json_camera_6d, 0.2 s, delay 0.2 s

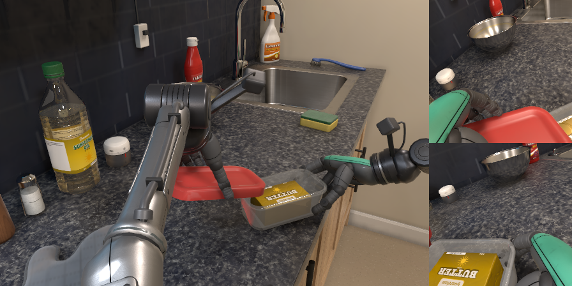R 180 105 679, -73 69 5, -32 -41 85, 69, tips 15 7 124, 23 93 126, 6 89 125, -10 43 56, -22 42 51. L 0 54 583, 34 76 56, 36 44 -82, 93, tips 15 10 124, 21 -94 126, 4 -101 125, -13 -101 122, -28 -104 103. Camera 429, -3 -89 -45
{"right": {"position": [0.180, 0.105, 0.679], "rotation": [-0.607, -0.604, -0.517, -0.324, -0.406, 0.854], "gripper": 0.069, "thumb": [0.015, 0.007, 0.124], "index": [0.023, 0.093, 0.126], "middle": [0.006, 0.089, 0.125], "ring": [-0.010, 0.043, 0.056], "little": [-0.022, 0.042, 0.051]}, "left": {"position": [0.000, 0.054, 0.583], "rotation": [0.870, -0.476, 0.127, 0.361, 0.441, -0.822], "gripper": 0.093, "thumb": [0.015, 0.010, 0.124], "index": [0.021, -0.094, 0.126], "middle": [0.004, -0.101, 0.125], "ring": [-0.013, -0.101, 0.122], "little": [-0.028, -0.104, 0.103]}}

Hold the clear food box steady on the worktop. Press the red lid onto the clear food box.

{"right": {"position": [0.180, 0.105, 0.678], "rotation": [-0.605, -0.604, -0.518, -0.325, -0.406, 0.854], "gripper": 0.054, "thumb": [0.016, 0.021, 0.124], "index": [0.024, 0.088, 0.126], "middle": [0.006, 0.081, 0.124], "ring": [-0.010, 0.043, 0.056], "little": [-0.021, 0.041, 0.052]}, "left": {"position": [0.014, 0.053, 0.588], "rotation": [0.863, -0.492, 0.110, 0.362, 0.453, -0.815], "gripper": 0.077, "thumb": [0.015, 0.006, 0.125], "index": [0.021, -0.094, 0.126], "middle": [0.004, -0.098, 0.125], "ring": [-0.013, -0.101, 0.122], "little": [-0.028, -0.101, 0.104]}}
